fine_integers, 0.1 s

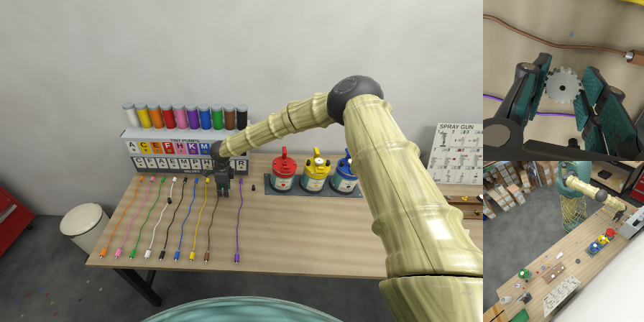R 752 77 57, 0 0 -100, 99 -11 0, 38. Base. Camera 134 -1 819, 73 0 -68, -1 -100 0
75210,7657,5653,-23321,-20987,13,3810,0,0,0

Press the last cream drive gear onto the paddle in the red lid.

75360,6982,11614,-25024,-18923,-10,2830,-4,0,2
